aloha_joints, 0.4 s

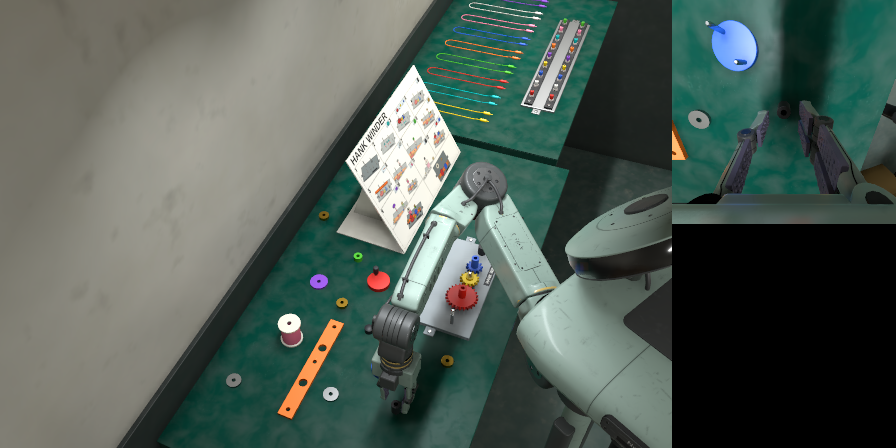R joints 23 107 -80 139 109 -83 -1, 421 234 59, 0 0 -100, -89 -47 0, 38. Torso joints 603. Base. Camera -140 713 1361, 57 -38 -73, -60 -80 -6
[0.400, 1.876, -1.390, 2.434, 1.904, -1.452, -0.012, 0.32, 0.603, 0.000, 0.000, 0.000]

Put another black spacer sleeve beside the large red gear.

[0.384, 1.846, -1.472, 2.449, 1.823, -1.420, 0.005, 0.23, 0.603, 0.000, 0.000, 0.000]
